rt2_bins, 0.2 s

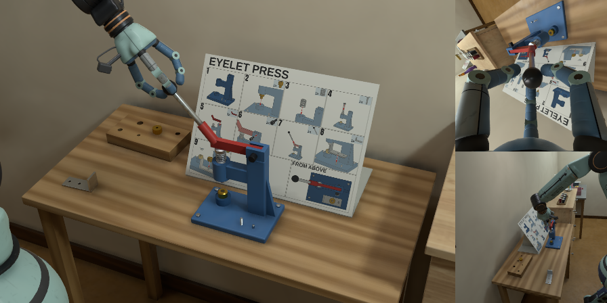R 402 -215 1079, -9 -65 -76, 83 37 -42, 35, tips 0 -27 146, 22 12 146, -21 12 146. Base. Camera -668 -692 1748, 77 26 -59, 29 -96 -4

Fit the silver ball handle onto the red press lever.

0 128 128 128 128 128 128 179 128 128 128 129 129 128 128 128 128 128 128 128
